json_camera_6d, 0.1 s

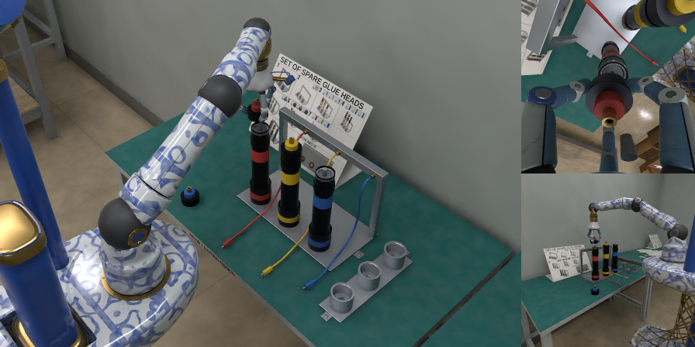R -7 -179 1761, 1 74 68, -67 51 -54, 52, tips 0 -32 146, 30 18 146, -30 19 146. Base. Camera 2132, 0 -73 -68
{"arm": {"position": [-0.007, -0.179, 1.761], "rotation": [0.744, 0.445, -0.498, -0.668, 0.509, -0.543], "gripper": 0.052, "thumb": [0.000, -0.032, 0.146], "index": [0.030, 0.018, 0.146], "middle": [-0.030, 0.019, 0.146]}, "base": [0.000, 0.000, 0.000]}

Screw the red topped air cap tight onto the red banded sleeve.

{"arm": {"position": [0.001, -0.172, 1.758], "rotation": [0.825, 0.375, -0.423, -0.565, 0.563, -0.603], "gripper": 0.037, "thumb": [0.000, -0.007, 0.135], "index": [-0.003, 0.001, 0.129], "middle": [0.004, 0.000, 0.129]}, "base": [0.000, 0.000, 0.000]}
